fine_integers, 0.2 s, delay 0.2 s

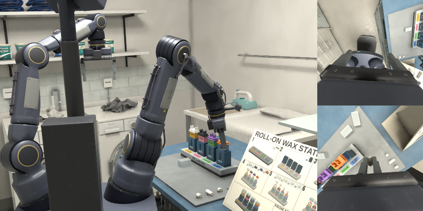R 235 -539 171, -5 -20 -98, -96 27 -1, 15. L 374 -55 457, 0 0 -100, 0 -100 0, 110. Base. Camera -1096 -148 622, 98 -10 -20, -11 -99 -4
23547,-53929,17087,17973,-23721,1914,1463,37406,-5537,45692,-31392,2,37,11000,0,0,0

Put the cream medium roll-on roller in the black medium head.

26600,-53599,19091,21533,-20935,2148,1218,37358,-5508,45711,-31398,1,14,11000,19,0,1
